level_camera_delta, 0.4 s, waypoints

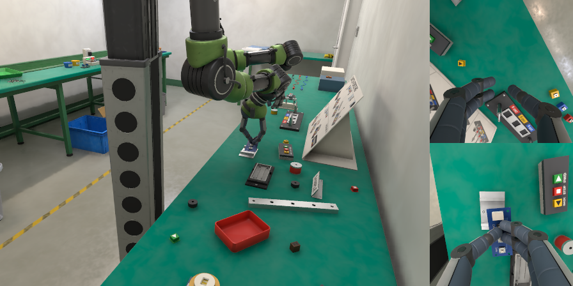R 162 421 1008, 9 99 5, 97 -7 -24, 0, tips 0 -7 145, 12 6 147, -12 5 147. L 269 356 1260, 0 100 0, -48 0 88, 20, tips 0 19 146, 12 -18 147, -12 -18 147. Base. Camera 490, 2 40 91, 100 -5 0

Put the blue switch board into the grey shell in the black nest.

R507498374509462482500t500510496i500491496m500491496 L500500499500500500501t500500500i500500500m500500500 B500500500
